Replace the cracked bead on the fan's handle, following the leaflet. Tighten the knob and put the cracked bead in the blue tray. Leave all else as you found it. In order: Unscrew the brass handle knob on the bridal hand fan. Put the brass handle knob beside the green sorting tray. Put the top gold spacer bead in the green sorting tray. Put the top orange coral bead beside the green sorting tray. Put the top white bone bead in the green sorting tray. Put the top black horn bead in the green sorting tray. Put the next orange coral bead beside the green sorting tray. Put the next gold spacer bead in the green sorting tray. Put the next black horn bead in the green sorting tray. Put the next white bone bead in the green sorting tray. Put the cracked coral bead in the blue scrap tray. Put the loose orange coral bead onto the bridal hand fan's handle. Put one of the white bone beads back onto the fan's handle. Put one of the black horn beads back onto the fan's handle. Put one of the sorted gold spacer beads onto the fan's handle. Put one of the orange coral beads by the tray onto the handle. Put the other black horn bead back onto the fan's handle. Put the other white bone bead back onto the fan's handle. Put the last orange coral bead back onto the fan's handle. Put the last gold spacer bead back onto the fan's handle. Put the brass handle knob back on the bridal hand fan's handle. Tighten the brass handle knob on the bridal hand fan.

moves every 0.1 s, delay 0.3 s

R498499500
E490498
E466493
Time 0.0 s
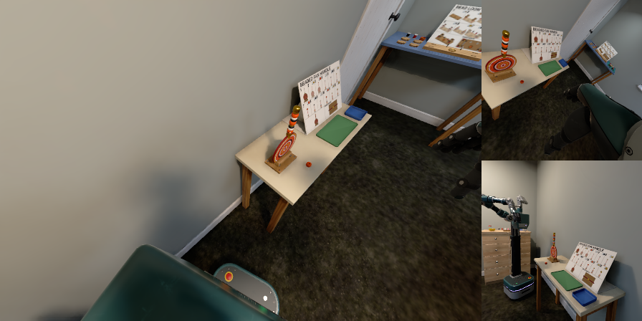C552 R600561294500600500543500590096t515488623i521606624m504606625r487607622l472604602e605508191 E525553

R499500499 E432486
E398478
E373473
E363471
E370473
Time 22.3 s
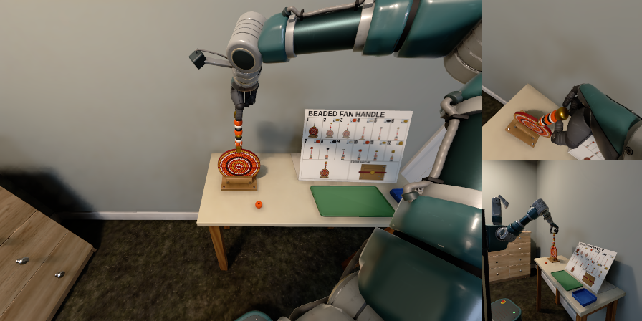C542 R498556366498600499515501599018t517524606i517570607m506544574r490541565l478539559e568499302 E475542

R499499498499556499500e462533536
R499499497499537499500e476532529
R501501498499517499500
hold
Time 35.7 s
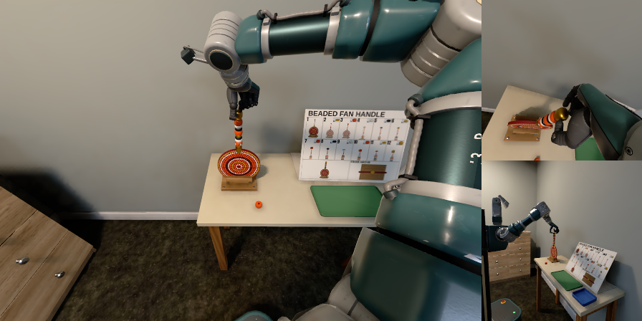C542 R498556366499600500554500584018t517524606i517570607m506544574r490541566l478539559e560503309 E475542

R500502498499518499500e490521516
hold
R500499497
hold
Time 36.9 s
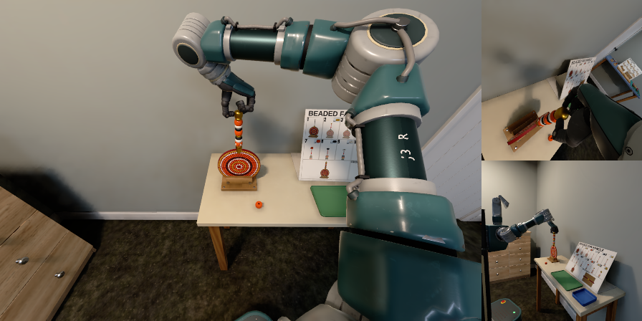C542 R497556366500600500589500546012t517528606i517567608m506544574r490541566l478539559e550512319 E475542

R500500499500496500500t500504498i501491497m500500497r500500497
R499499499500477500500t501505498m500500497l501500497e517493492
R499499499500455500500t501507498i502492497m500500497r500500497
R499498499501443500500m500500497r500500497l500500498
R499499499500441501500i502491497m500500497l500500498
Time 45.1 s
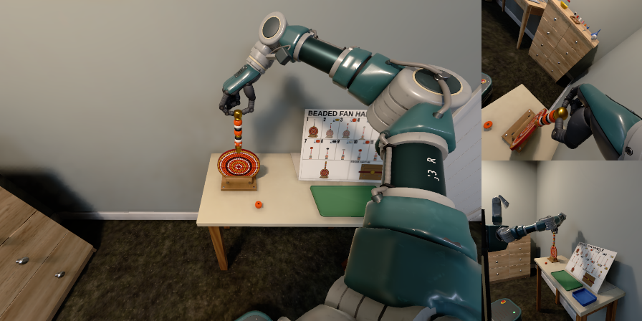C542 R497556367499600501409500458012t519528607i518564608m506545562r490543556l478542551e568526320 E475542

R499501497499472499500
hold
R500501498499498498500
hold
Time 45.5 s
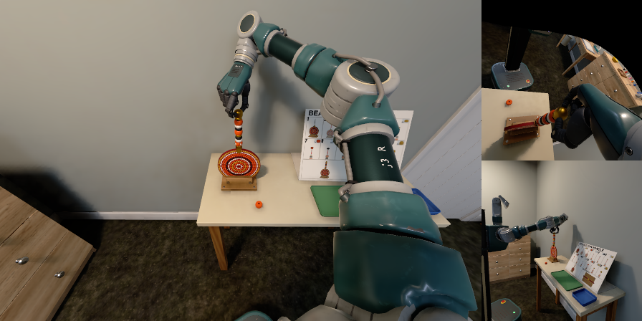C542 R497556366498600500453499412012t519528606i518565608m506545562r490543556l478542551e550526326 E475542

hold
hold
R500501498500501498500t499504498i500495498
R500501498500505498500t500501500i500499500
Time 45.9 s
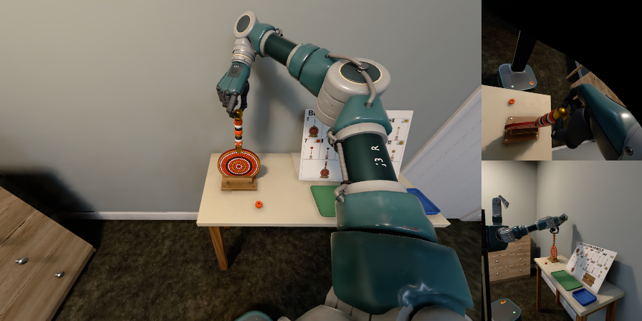C542 R496556366498600500454499411012t519528606i518565608m506545562r490543556l478542551e549526326 E475542

R500501498500524499500t500499500i500501500
R500501499500545499500t500498500i500502500
R502499498500557499500t500497500i500503500
R502498498500560500500t500497500i500503500
R501499498500560500500t500496500i500503500
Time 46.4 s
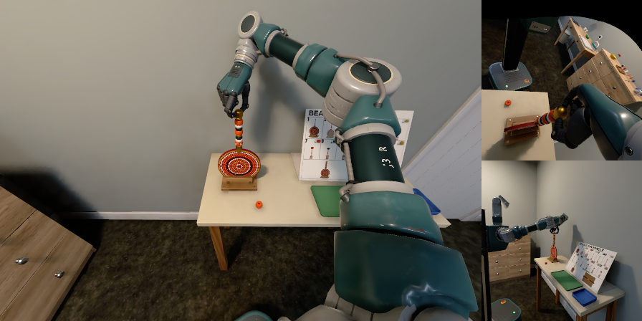C542 R497556367499600500429500429014t519527606i518566608m506545562r490543556l478542551e558526323 E475542

R500500498500560500500t499498500i499503500m500499503r500499502l500499501
R499499497500557500500t499500500m500499506r500496504l500500503
R500499497501554501500t499501500r500499505l500499504e521479474
R500499497501552500500t499501500i500500499m500500506r500499503
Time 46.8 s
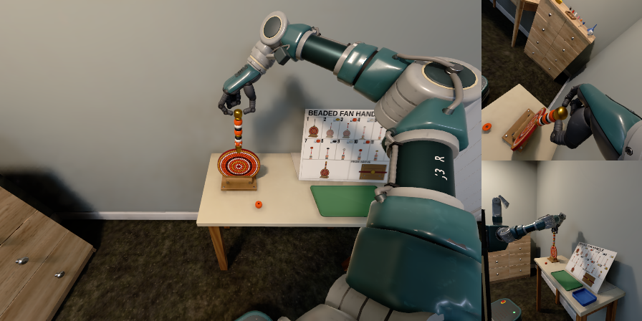C542 R497556367500600499400500505020t519523606i517570608m506545563r490543556l478542551e578524313 E475542

R500499497500550500500t499500500m500500506r500501505l501497504
R499500497500550500500m500499505l501498503
R500500498500550499500l501499503e479464488
R500499498500552499500r500500502
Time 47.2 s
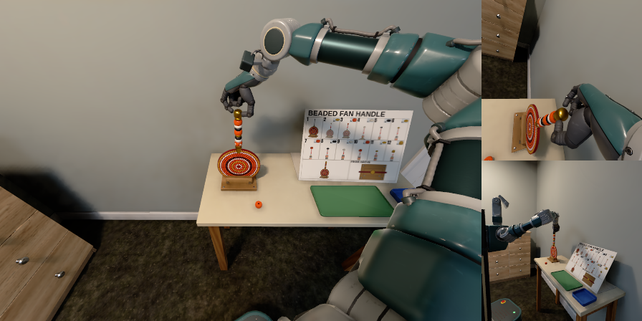C542 R497556367500600499429500571019t517524606i517570608m506544571r490541561l478540556e583513304 E475542

R500499498500555499500m500500501l500500502e464477504
R500499499501558499500r500499501l500500501e463495519
R500501499500560499500e461510530
R500500499500560499500r500499501e455511530
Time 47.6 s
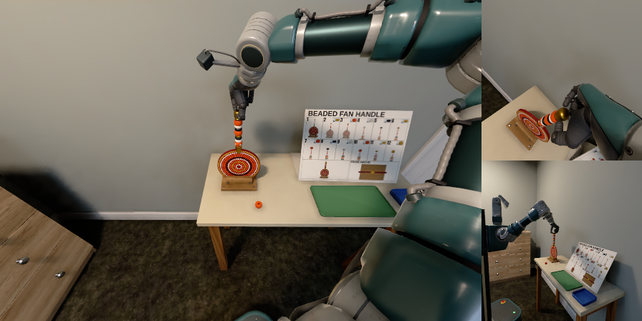C542 R497556366499600499494501600018t517524606i517570607m506543574r490541565l479539559e572500301 E475542

R500500498499558498500e454512527
R499499497499555498500e460528533
R499500497499538499500e475532529
R501502498499518499500
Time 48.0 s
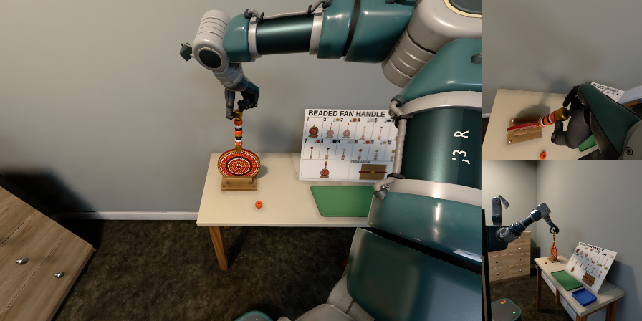C542 R497556366498600500569501572018t517524606i517570607m506543574r490540566l479539560e556503311 E475542

hold
hold
hold
hold
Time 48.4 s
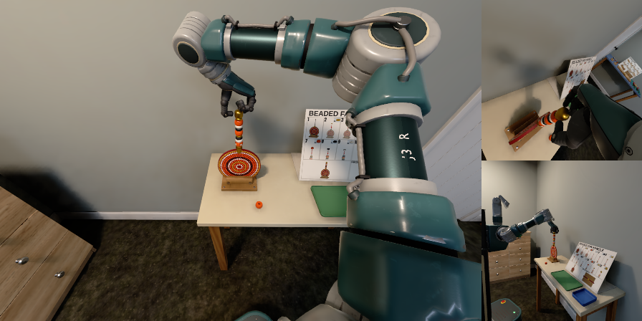C542 R497556366499600500590501545018t517524606i517570607m506543574r490540566l479539560e550511318 E475542

R499500499500499500500t500504500i500496500
Rt500505500
R500499498500499500500i500495500
Ri500501500
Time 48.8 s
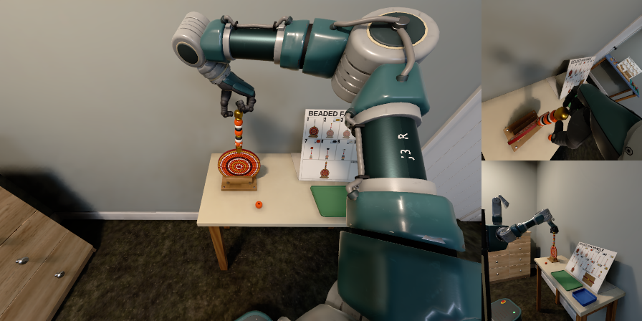C542 R497556366500600500589501545017t517524606i517570607m506543574r490540566l479539560e549511318 E475542

Rt500499500i500499500
Rt500500499i501497499m500500499r500500499
Rt500503498i501493498m500500497r500500497l501500498
R499499499500496500500t500505498i501492497
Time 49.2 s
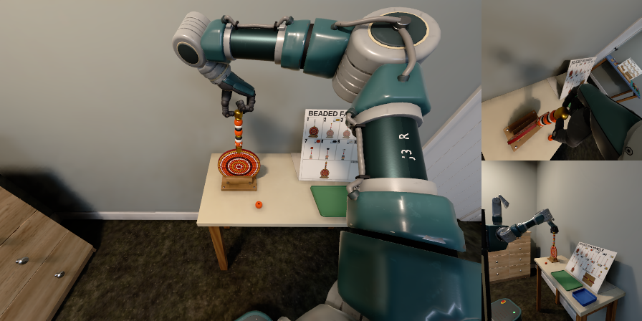C542 R497556366499600499589501546013t517528607i517568608m506543574r490540566l479539560e550511318 E475542

R499499499500476500500m500500497r500500497l501501497e517495493
R499499499500455500500t501507498i502491497m500500497r500500497
R500498498501443500500m500500497l501500497
R500498499501441500500m500500497r500500497l500500498
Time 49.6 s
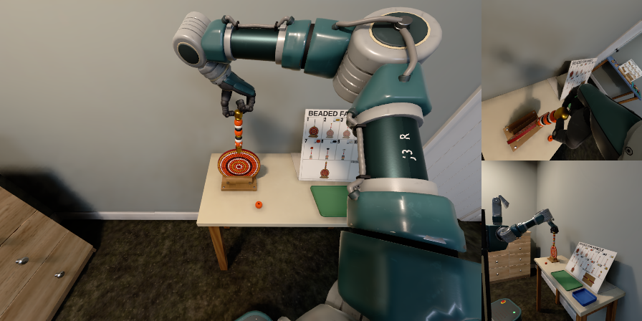C542 R497556366500600499583501556012t517528606i517566608m506543571r491540563l479539557e552511317 E475542

R499499499501440501500i501491496m500500497l500500498e552526490
R499499499500441501500t500505498i501493497m500500497r499500497l500500498
R499499499501442500500m500500497l500501498
R499499499501443500500t500504498i501494497m500500497r500501498l500501498e529530495
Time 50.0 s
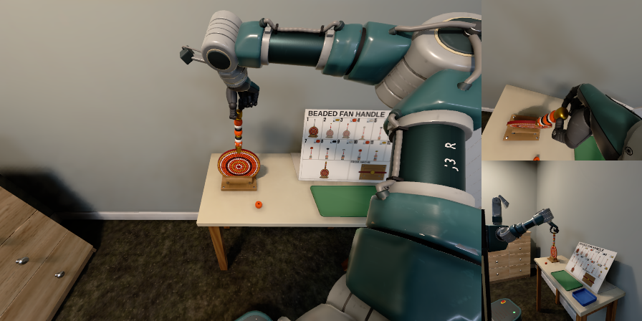C542 R498556366500600499516501599011t518528606i518566608m506544567r491540560l479540554e572515313 E475542

R499499500501444500500t500505498i501493497m500501498
R499499500500445500500t500506497i501492496m500501498r500501499l500501499
R499499500500446500500t500507497m500501499r499501499l500501499e499518508
R499500500500447500500t499507497
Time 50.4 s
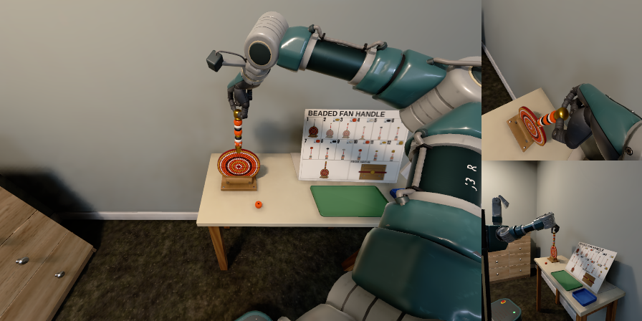C542 R497556366500600499440501580012t518528606i517565608m506544564r490541558l479541552e583526310 E475542

R499500500500446500500r500501499
R498501499500444500500r500502499e470491516
R498501499499442500500e460480515
R498500498499441499500
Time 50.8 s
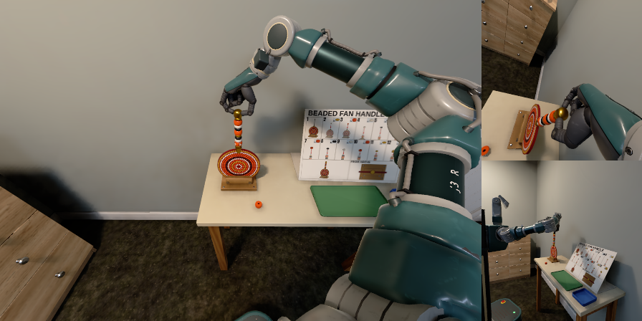C542 R497556367500600500402500517012t519528606i517565608m506545563r490542557l478542551e580531315 E475542

R499500498499441499500
R499500497499440499500
R500500496500450499500
R500500496499472499500
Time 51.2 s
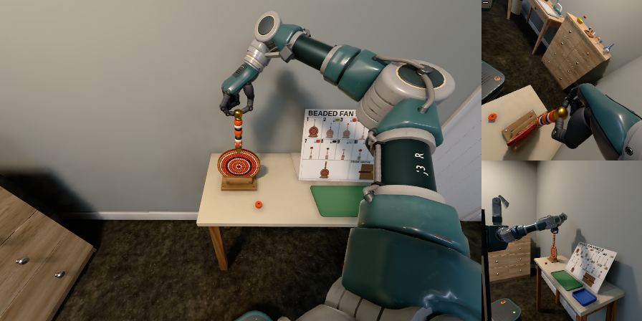C542 R497556367499600500420499440011t519529606i518565608m506545563r490543556l478542551e562526322 E475542

hold
hold
Rt499505498i501494497
R500500498500505498500t500502499i501497499
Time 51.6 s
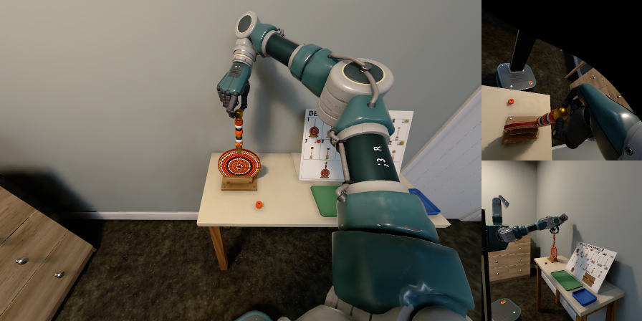C542 R497556366498600499454498411011t518529606i518565608m506545563r490543556l478542551e550527325 E475542

R500500498501524498500t500499500i500501500
R501500499501545499500t500498500
R501500498500557500500t500498500i499502500
R501499499500560500500t500497500i499502500
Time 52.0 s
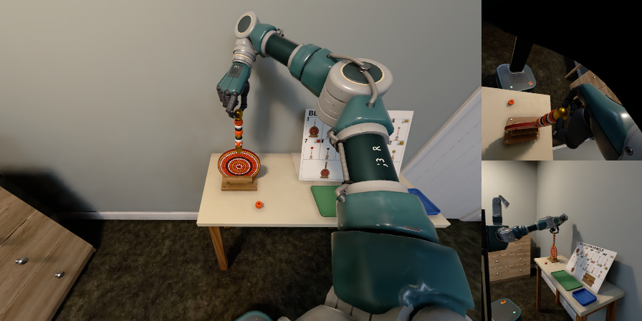C542 R497556366500600500443500418012t518529606i518565608m506545563r490543556l478542551e553526325 E475542

R500499499500560500500t500497500i500503500
R500498499501559500500i500503500m500500501
R499499498501556501500m500499505r500499502l500499504
R499498498501553501500m500500506r500498506l500499503e521480474
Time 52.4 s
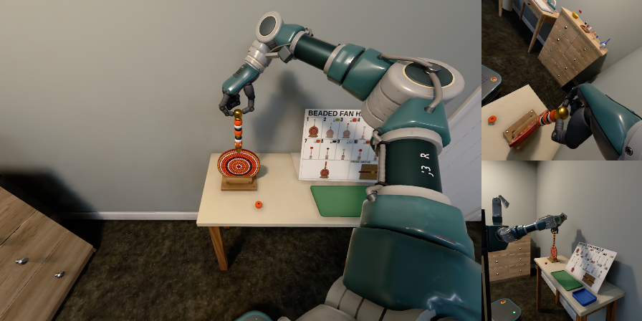C542 R497556367501600499401500485016t518525606i517568608m506545563r490543556l478542551e574524316 E475542

R500499497501551500500t499500500m500500506r500499504l501498506
R500498497501550500500m500500506r500497504l501499504
R499499497500550500500m500499505r500498504l500500503
R499499498500551500500l500500502
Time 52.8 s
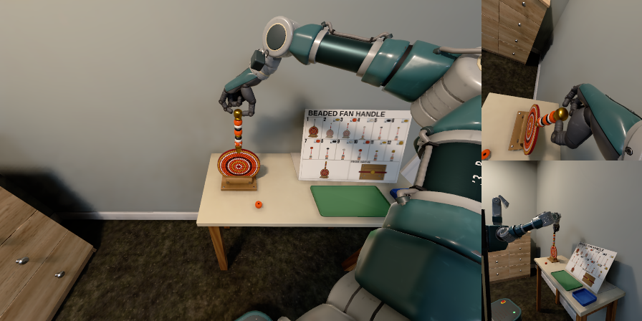C542 R497556367500600499418500557018t517524606i517570608m506544569r490541560l478540555e583517306 E475542

R499500498500552499500e468463492
R500500499500555499500m500500501r500501502e464477504
R500499499500558499500l501500501e462494519
R500499499500560499500e460507529
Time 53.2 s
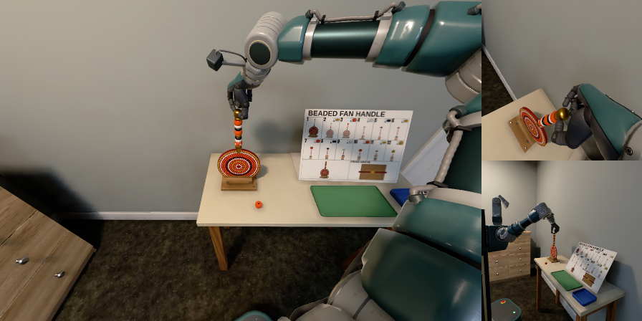C542 R497556366499600499475501597018t517524606i517570608m506543574r490539564l478540559e575502300 E475542

R500499499500560499500e455511530
R499500498500558499500e454514528
R498500497499555499500e460530534
R499500497499538499500e475533530
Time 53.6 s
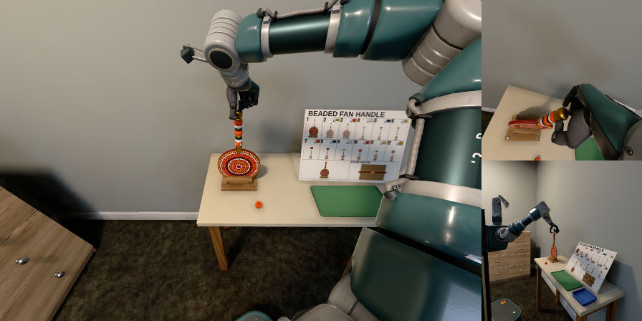C542 R498556366498600500554501584018t517524606i517570608m506543574r490540566l479540559e560502309 E475542

R501502498499518499500
R501500498499504499500
R500499497
hold
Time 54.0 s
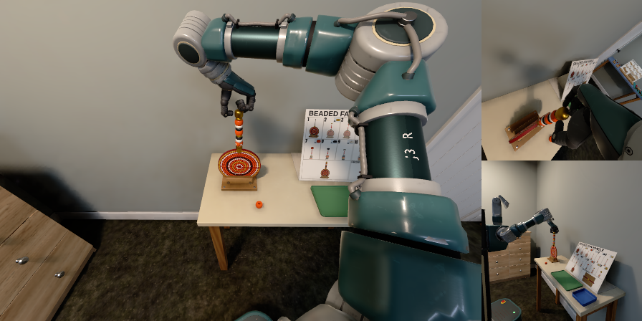C542 R497556366499600500589501545018t517524606i517570608m506543574r490540566l479540559e550511318 E475542

Rt500501500i500498500
Rt500505500i500495500
R500499498500499500500
Rt501504500i501495500
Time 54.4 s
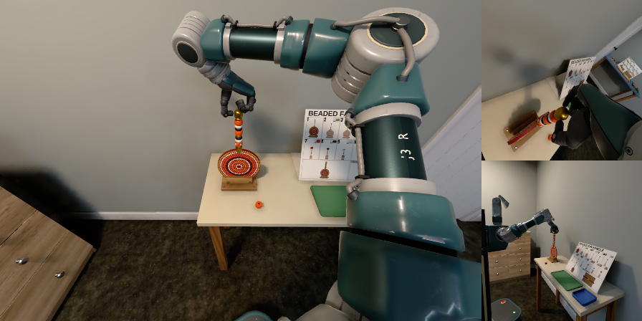C542 R497556366500600500589501545018t517524606i517570608m506543574r490540566l479540559e549511319 E475542

R499499498t501500500i500500499
Rt500499499i500497498m500500499
Rt500503498i501494497m500500497r500500497l500500498
Rt500505498i501491497
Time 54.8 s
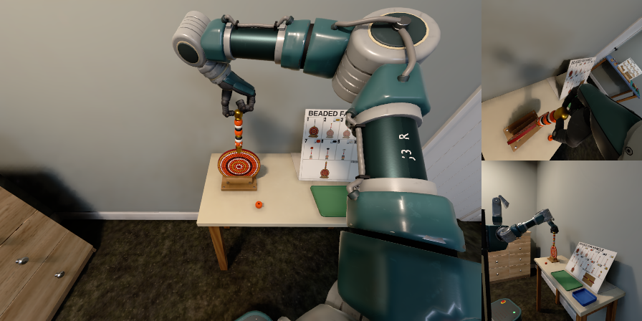C542 R497556366500600499589501546012t518528606i517567608m506543574r490540566l479540559e550511318 E475542

R499499498500498500500m500500497r500500497l500500497
R499499499500483500500t500506498i501491497m500500497r500500497e512494494
R499499499501463500500m500500497r500500497l501501498
R500499499501450500500m500500497r500500497l501501498
R500499499500447500500t501506498m500500497r500500497l500501498
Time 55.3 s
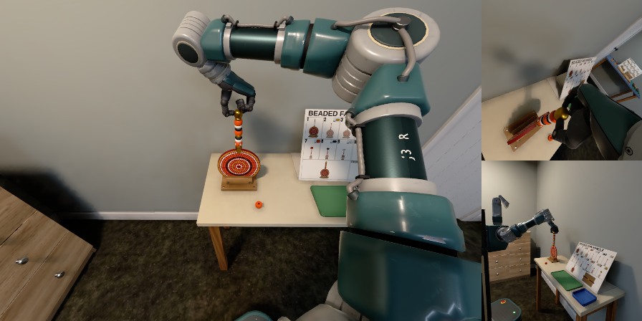C542 R497556366500600499588501548012t517528606i517566608m506544571r490540563l479540557e551511318 E475542

R500499499500447500500m500500497l500500498e547520491
R499499499501447500500m500500497r500501497l500500498
R499499500501447501500
R499499500501447500500m500501498l500501498e536529493
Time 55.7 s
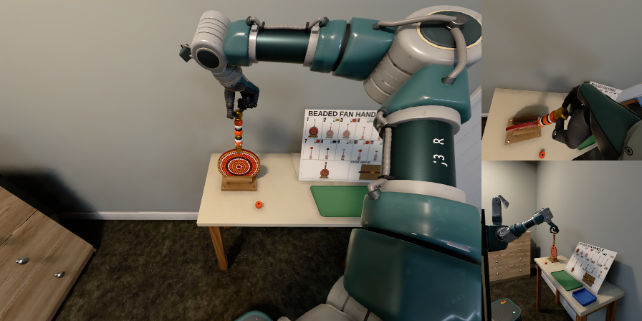C542 R498556366500600499539501592011t517528606i517566608m506544567r490540559l479541554e568514314 E475542

R499499500501447500500
R499500500501447500500m500501498r499501499e519519495
R499500500500447501500
R499500501500449500500
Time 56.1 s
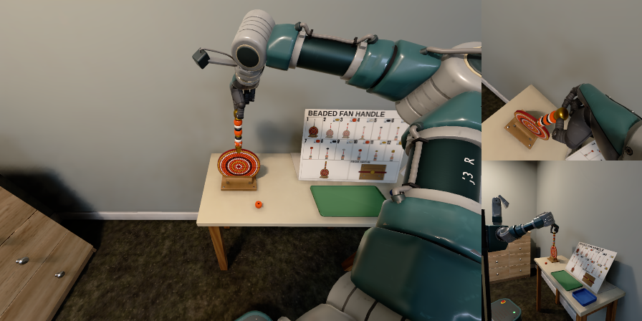C542 R497556367500600499466501594012t518528606i517565608m506544564r490541557l478541552e582524311 E475542

R499500501500464501500r500502499
R499500500501483501500
hold
hold
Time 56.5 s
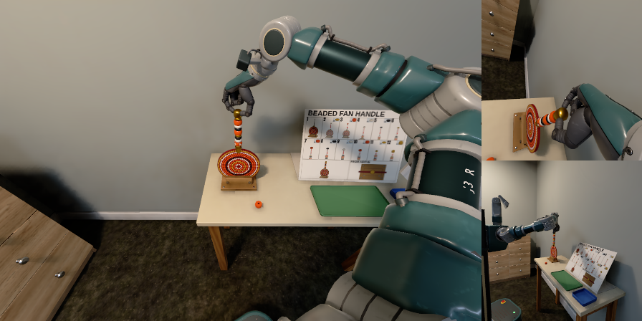C542 R497556367500600499412501548012t519528607i517565608m507545562r490542556l478542551e583528312 E475542

R499499499500500500500
hold
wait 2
R499500499t498507497
R499500499500501499500t499503499i501496499
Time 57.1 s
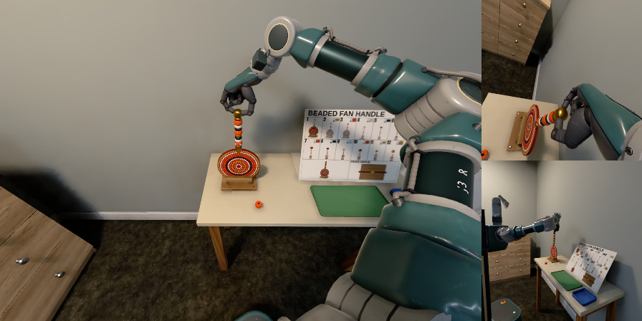C542 R497556367499600500409499541012t519527607i517565608m507545562r490543555l478542551e584529312 E475542

R499500500499505499500t500499500i500500501e500494497
R499500499499522499500i500501500
R500501498499541499500t500498500i500502500
R500500497500551500500t500498500i500503499
R499499497500553500500t499496500i499504500
R499499497500554500500t499498500i499504500m500499503r500499502l500499502
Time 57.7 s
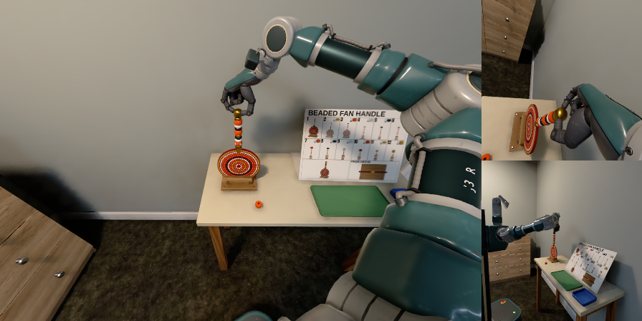C542 R497556367500600499424500565014t519526607i517566609m507545562r490543555l478542551e584524309 E475542

R500499498500554499500t498499500i499502500m500499507r500496503l500498504e470472504
R500499498500554499500i500501499m500498507r500499505l500499503
R500500498500554499500m500499507r500499504l501499505e456476509
R500500498500555499500t499501500m500500505r500500506
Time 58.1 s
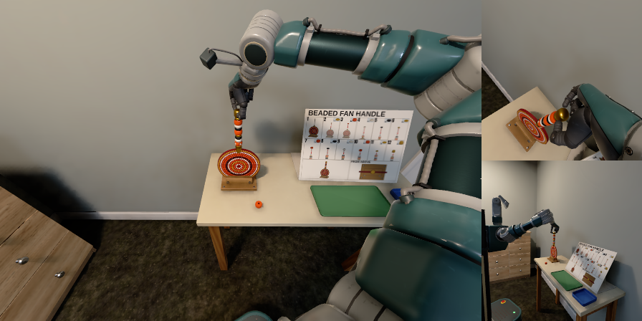C542 R497556366499600499487501599019t518523607i517570609m507544565r490542557l478540553e577513308 E475542

R500500498500555499500m500501504r500499505l501499504
R499499498500554499500r500500504l500500502e452498515
R499499498500550498500r500500502e462525529
R500500499499534499500e478531527
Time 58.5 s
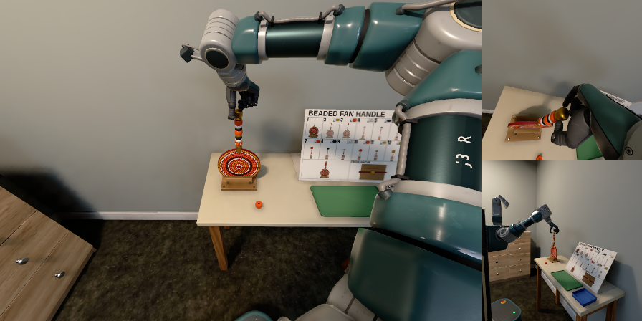C542 R497556366498600500558501581018t517524607i517570608m507543573r490540564l479539558e559504311 E475542

R501501499500516499500
hold
R500498496
hold
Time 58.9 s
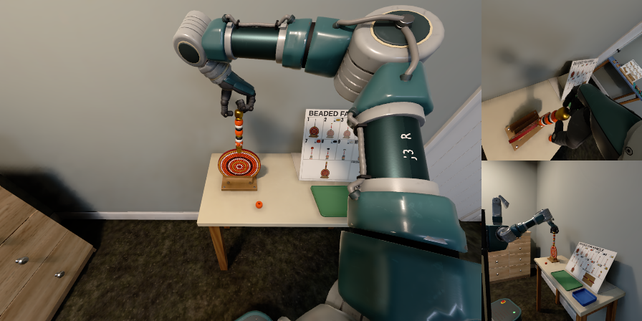C542 R497556366499600500589501545018t517524607i517570608m506544574r490540566l478539559e550512318 E475542

hold
hold
R500499498
hold
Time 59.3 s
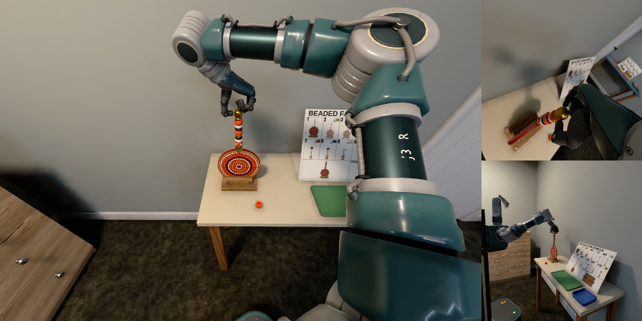C542 R497556366499600500589500545018t517524607i517570608m506544574r490540566l478539559e549511319 E475542

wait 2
R500500499500499500500t501505499i501495500
hold
Ri500495500
Rt500499500i499500500
Rt499500500i500498499r500500499
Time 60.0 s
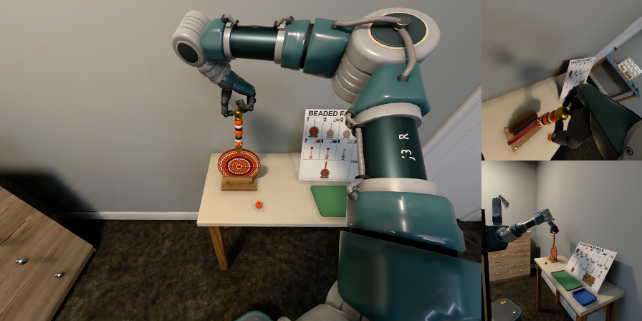C542 R498556366500600500589500546013t517527606i518567608m506544574r490540566l478539559e550511319 E475542

Rt500503499i501495498m500500497r500500497l501500498
Rt500506498i501492497
R499499498500496500500i501493497m500500497r500500497l501501497e502496497
R499499498500478500500i501493497m500500497r500500497e514487488
R500499499500458500500t501503499i501495499m500500497l500500498
R500499499500447500500m500500497r500500497l500500498
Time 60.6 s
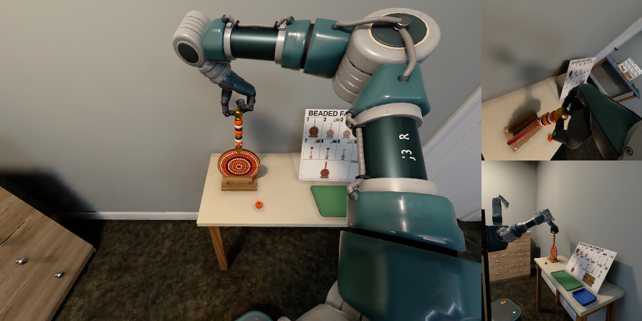C542 R498556366500600500589500546012t517528606i517565607m507544571r490540563l479539557e550511318 E475542

R500499499500445500500t500503499i501494498m500500497l500500498
R499499499500444500500t499504499m500500497r500501497l500501498
R499499499501444500500t499502499i501496498m500500497l500501498
R499499499501445501500t499503499i501495498m500501498e542532493
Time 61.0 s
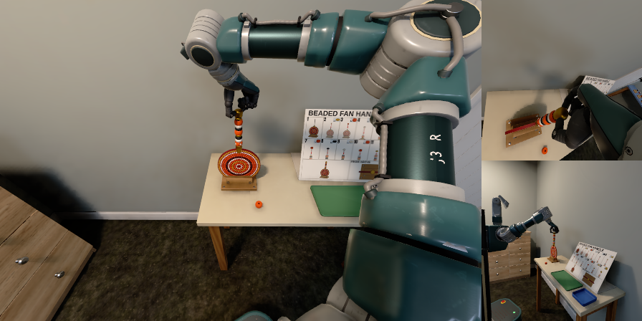C542 R498556366500600499550501587011t518528606i518565608m507544568r490540560l479540555e565510313 E475542

R499499499500445501500t499504498m500501498r500501499l500501498
R500499500500446500500i501494497
R500499500501447500500t500505498i501493497r499501499e515525501
R500500500500448501500t500506498i501492497m500500499r499501499
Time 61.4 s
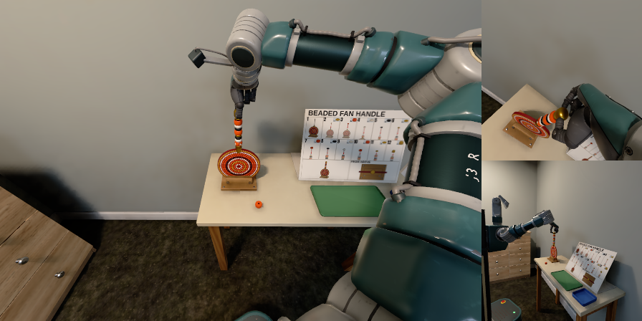C542 R497556366500600499475501597011t518529606i518565608m507544564r490541558l478541552e581521310 E475542

R500500500499448501500
R500500500500448500500r500501499
R499501499500447500500e477496514
R500501499499446500500e467489517
